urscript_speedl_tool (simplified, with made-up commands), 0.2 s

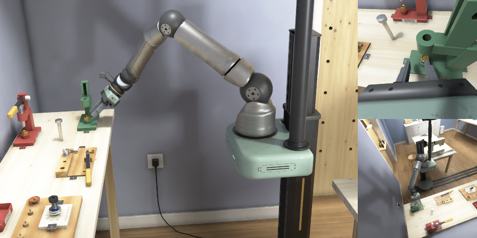R -386 727 1877, -73 66 -20, -27 -1 96, 33. Base. Camera 794, -1 38 93, 100 4 0

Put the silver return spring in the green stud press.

speedl(in_tool([0.017, -0.216, -0.002, 0.22, -0.33, -0.28]), a=5)
rq_move(179)
set_base([0.000, 0.000, 0.00])
